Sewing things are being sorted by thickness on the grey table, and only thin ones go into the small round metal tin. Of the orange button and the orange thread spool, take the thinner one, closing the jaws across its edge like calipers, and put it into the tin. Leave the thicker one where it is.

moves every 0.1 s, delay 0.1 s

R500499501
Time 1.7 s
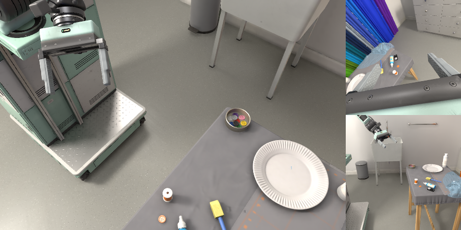C555 R452610343516553417402514489110e392521429

R501501500500499500500
R503505498501498501500
R507513493501496502500
R512520488502493503500
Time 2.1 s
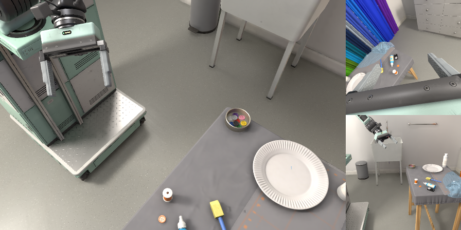C555 R453611342517553417402513488110e393521429

R518528483503490504500
R522534478504488504487
R525538476505486505500
R525538475505486505489
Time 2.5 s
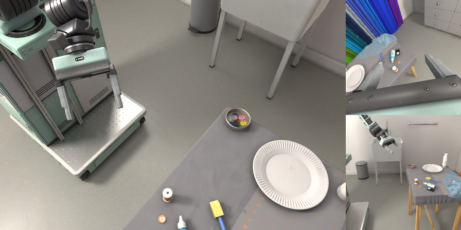C555 R461624334526558423404508474097e403525420

R526536475504486505500
R527536475504486505490
R527537474505485505500
R526536475505485505489e506528450
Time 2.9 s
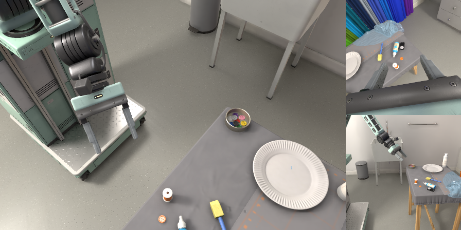C555 R473641322536567435411503454076e415536399

R526536475504486505500e500531447
R526536476504486505489e499535449
R526538476504486505500e501538453
R525538476505485505492e505540459
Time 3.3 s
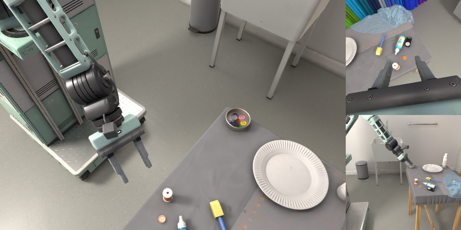C555 R483657312542574447422499437054e416550379

R524539478505485504500
R523541480504485504500
R520542483504487505500
R517542486504487505500
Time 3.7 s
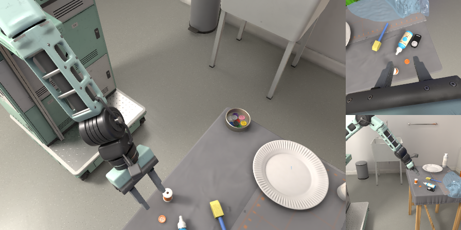C555 R491672304546579460435499424046e420562370

R513538490503488504500e518540487
R506532493502490503500e513533490
R505523498502493502500e509524494
R501516499501496501500
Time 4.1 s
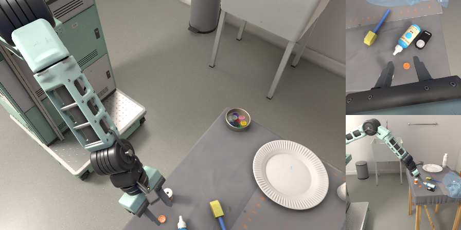C555 R496688300547584471447500415046e428578364

R501507501501498501500
hold
hold
R499499501
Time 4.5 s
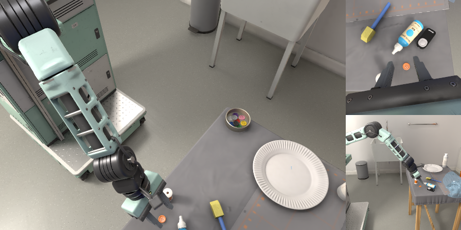C555 R496691299546584473450500414046e430583363

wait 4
R499498502
hold
hold
hold
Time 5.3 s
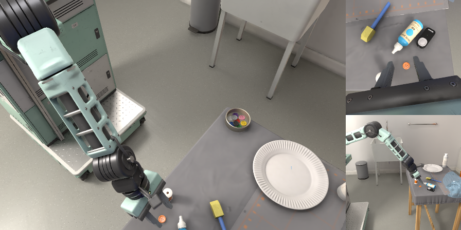C555 R496691300546584473449500414046e429582363

R500503501499500500491
R499509501
R498516501
R498519501
R499516501
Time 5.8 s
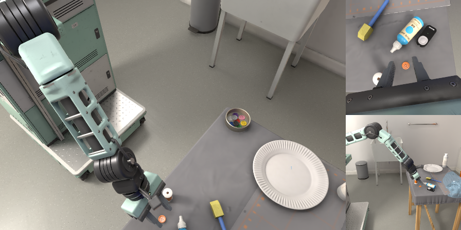C555 R496694300546584472450499414037e429585362

R499510501
R500504501
R500501501
R500498501500500499500
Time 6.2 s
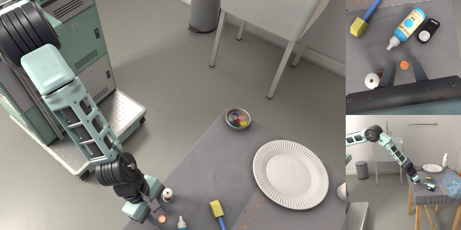C555 R495700300546584472449499414037e429589360

R500498501
hold
hold
R500500501
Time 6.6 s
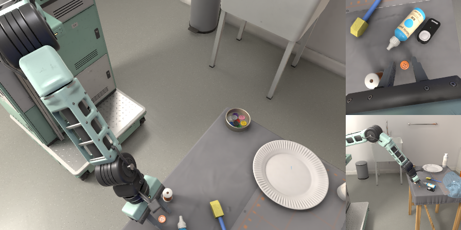C555 R496700300547584473449500414037e428589360

R500502500500500501500
R500503500
R500504501
R500499501
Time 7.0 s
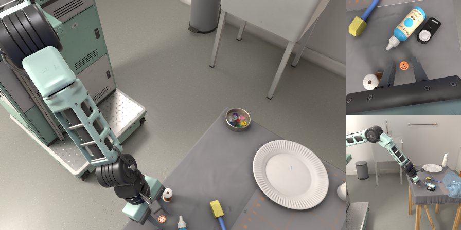C555 R496701299546584473450500414037e429590360

hold
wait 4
R500499502500500500481
hold
hold
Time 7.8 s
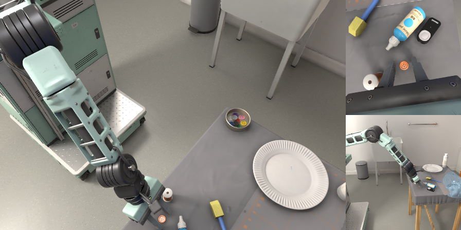C555 R496701300546584473449500414037e429590360

hold
hold
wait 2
R499499500500500500496
hold
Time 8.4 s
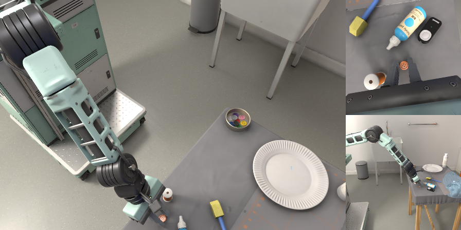C555 R496701300546585473450500414021e429590360

hold
hold
R500493501
R500486502500499500500
R503475504
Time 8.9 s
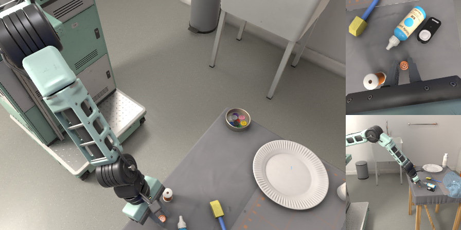C555 R496699300546585473450500414020e429588361

R505466507500498500500
R512459516499497500500
R518459526499497500500
R526466536500497500500
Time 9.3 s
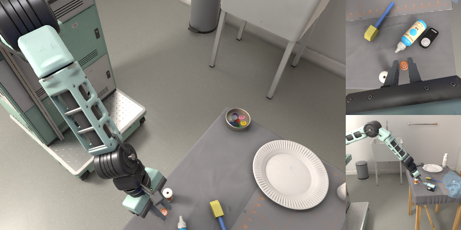C555 R498688302547584474452500412020e430580365

R530475541500497500500
R533483544500497500500
R533488544500497500500
R534492545500497500500
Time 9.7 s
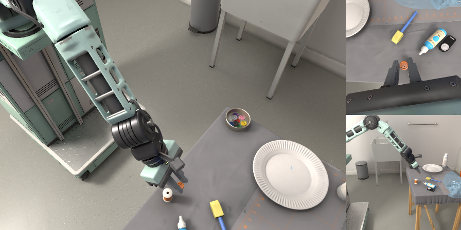C555 R510677318548584476456500410020e437570377

R534495545500497500500
R534498546500497500500
R534500546500497500500e521501527
R534502546500497500500
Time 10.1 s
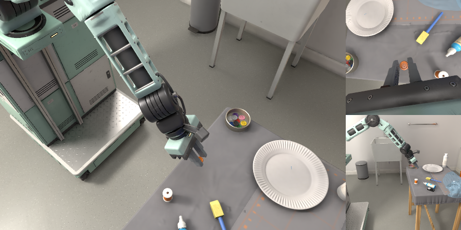C555 R525675338549584478460500408020e448568391

R534503546500497500500
R534506546500497500500
R534507546500497499500
R533510544499497499500
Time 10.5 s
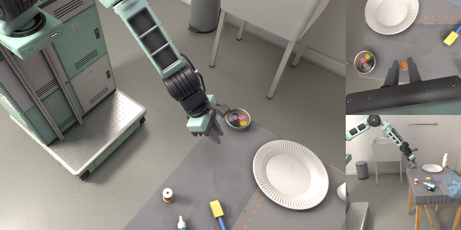C555 R538677354550584480463500407020e456570401

R533512544499497499500
R531515542500497500500
R528517539500497500500
R523519532500497500500
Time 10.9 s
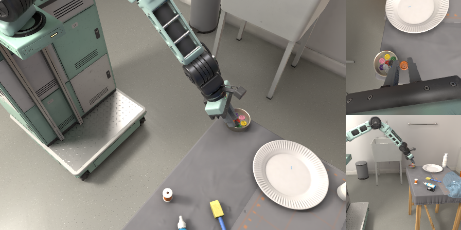C555 R551682372551584482467500405020e464578414

R518518525
R511515516
R506510509500499499500
hold
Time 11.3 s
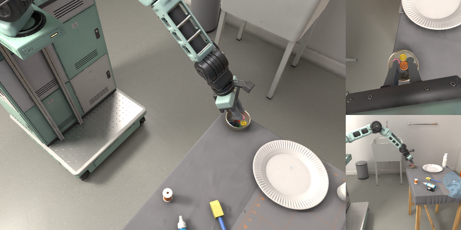C555 R560690383552584484470500405020e470587422

R500501501
hold
hold
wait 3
R498499499
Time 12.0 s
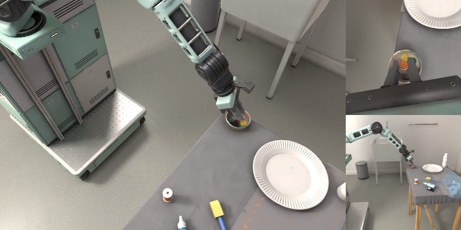C555 R560691383552584484471500404020e470588421

hold
hold
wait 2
R500501501500500501500
R500504501
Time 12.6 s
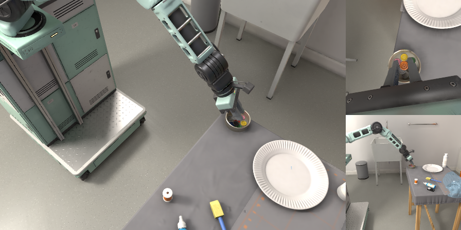C555 R560691383552584484471500404020e470587421

R499505502
R499505501
R499505501
R499505501
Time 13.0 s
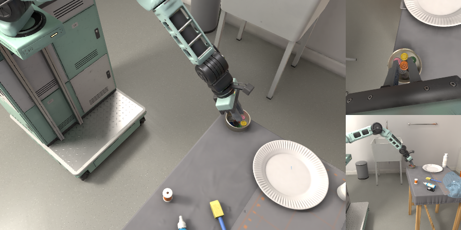C555 R560694383551584484471500404020e471590421

R499504501
R499505501
R500505501
R500505501
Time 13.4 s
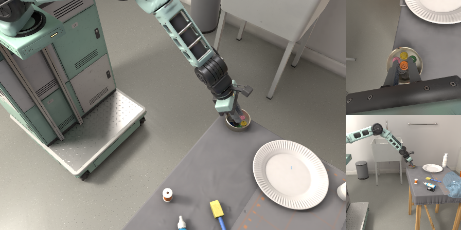C555 R560696383551584484471500404020e471591421

R500504501
R499504501
R499503500
R499499501
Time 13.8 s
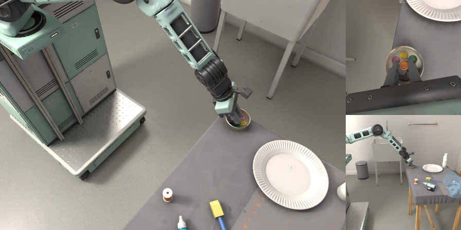C555 R560698383552584484471500404020e471593421

hold
hold
hold
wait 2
R499498500
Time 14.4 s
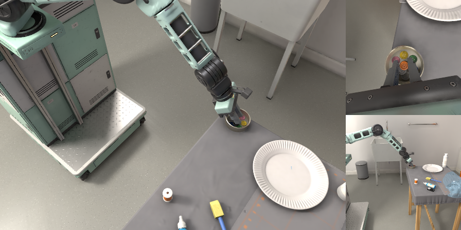C555 R560698384552584484471500404020e471593421

R499498500500500500510
R499498500500500500508
hold
hold
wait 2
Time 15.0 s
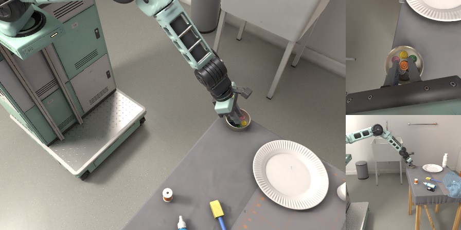C555 R560698383551584484471500404028e471592421

R500498501
R500494501
R499487501
R497476501
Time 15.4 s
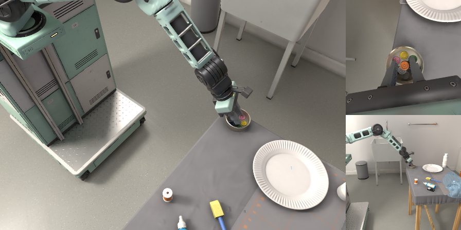C555 R560695384551584484471500404028e471591421

R495466502
R491457503
R486454505
R485458506
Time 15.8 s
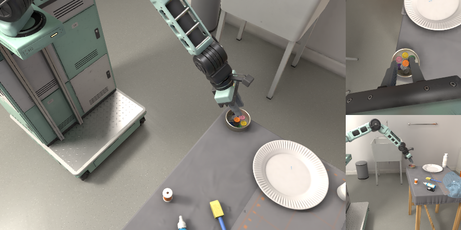C555 R557682384552584484471500404028e468582423

R485467505499500500520
R489479503
R492487503
R496493502
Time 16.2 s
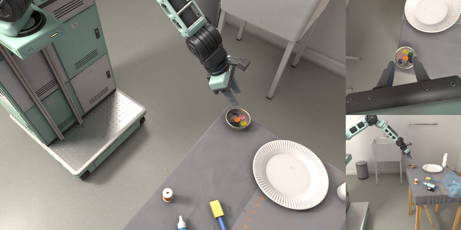C555 R552671386552584483471499404048e463569427

hold
hold
hold
hold
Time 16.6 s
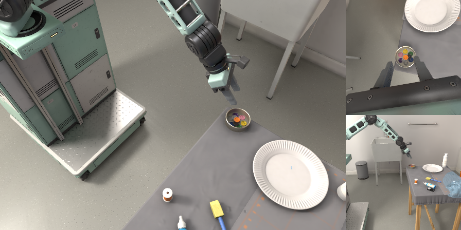C555 R551669386552584484471499404048e462567427

hold
hold
hold
hold
